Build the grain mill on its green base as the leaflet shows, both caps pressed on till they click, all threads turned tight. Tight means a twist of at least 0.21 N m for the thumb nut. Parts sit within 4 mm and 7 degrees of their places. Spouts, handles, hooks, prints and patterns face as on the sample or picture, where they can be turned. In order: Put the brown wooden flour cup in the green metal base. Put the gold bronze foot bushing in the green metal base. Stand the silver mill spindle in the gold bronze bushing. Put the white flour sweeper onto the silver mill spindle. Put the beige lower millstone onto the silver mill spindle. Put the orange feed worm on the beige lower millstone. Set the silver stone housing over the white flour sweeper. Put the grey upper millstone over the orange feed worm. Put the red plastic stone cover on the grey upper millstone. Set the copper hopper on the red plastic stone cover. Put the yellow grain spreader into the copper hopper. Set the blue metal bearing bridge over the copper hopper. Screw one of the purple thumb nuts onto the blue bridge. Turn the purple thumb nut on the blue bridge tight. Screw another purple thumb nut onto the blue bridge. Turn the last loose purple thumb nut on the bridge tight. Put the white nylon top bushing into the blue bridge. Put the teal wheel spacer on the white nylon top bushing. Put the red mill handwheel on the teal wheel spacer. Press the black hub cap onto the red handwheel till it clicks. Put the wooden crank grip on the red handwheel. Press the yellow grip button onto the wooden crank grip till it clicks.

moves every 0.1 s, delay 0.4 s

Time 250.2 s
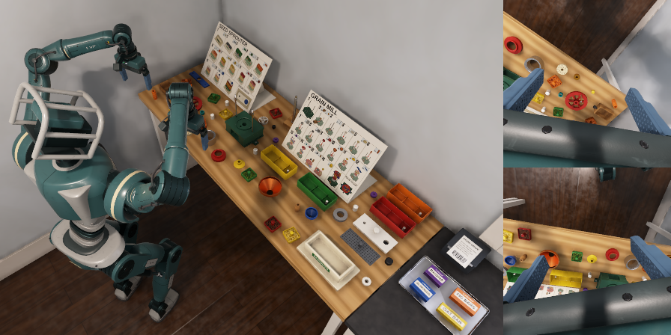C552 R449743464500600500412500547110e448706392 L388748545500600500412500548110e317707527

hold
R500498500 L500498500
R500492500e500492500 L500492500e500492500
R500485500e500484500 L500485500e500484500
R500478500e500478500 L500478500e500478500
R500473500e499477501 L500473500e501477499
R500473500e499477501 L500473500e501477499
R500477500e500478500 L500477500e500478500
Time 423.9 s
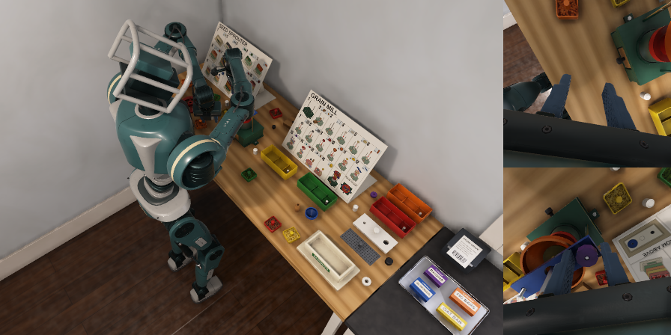C552 R483792577500600500451499587036e493737503 L456795540501595531600499500043e425722589

R499500500500466500500
R500500500500490500500
R499500500500520500500
R499500500500543500500
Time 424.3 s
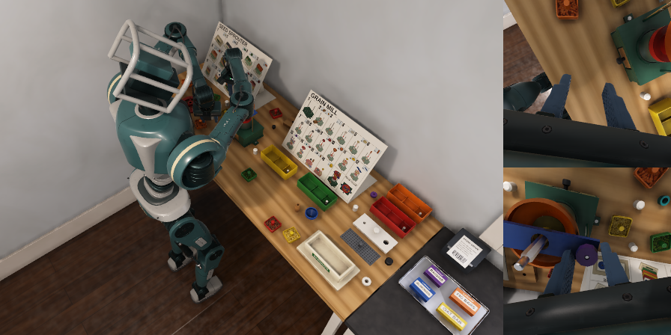C552 R483792577500600500404500527034e493737503 L456795540501595531600499500043e425722589

R499500500500554500500e499503500
R499500500500556500500
R500500500500556500500
R500500500501557500500
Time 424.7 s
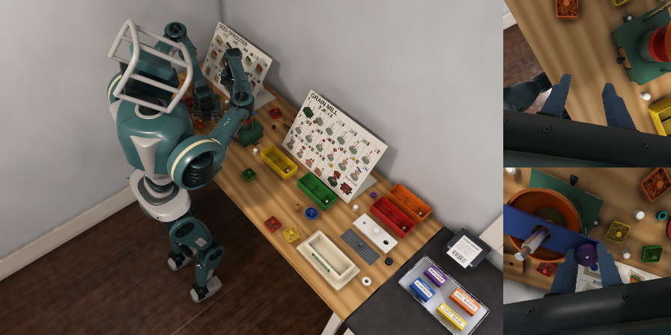C552 R483792577500600500406500535026e493737503 L456795540501595531600499500043e425722589

R500500500501557500500
R500500500500556500500
R500500500500556500500
R500500500501557500500
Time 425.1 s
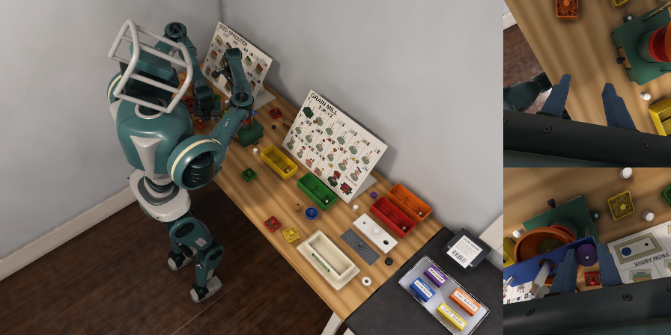C552 R483792577500600500469500595026e493737503 L456795540501595531600499500043e425722589

R500500500501557500500
R500500500501556500500
R499500500501556500500
R499500500501557500500
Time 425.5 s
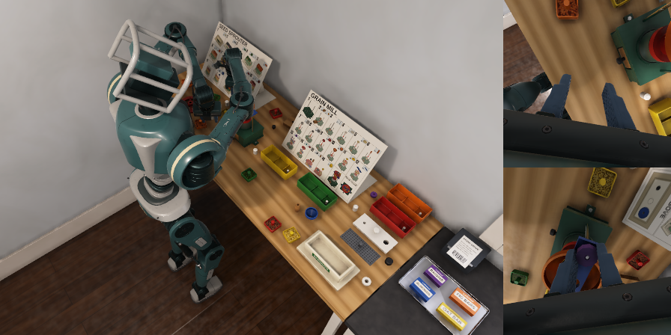C552 R483792577500600500538500592026e492737503 L456795540501595531600499500043e425722589

R499500500500557500500
R499500500500556500500
R499500499500556500500
R499500499500556500500
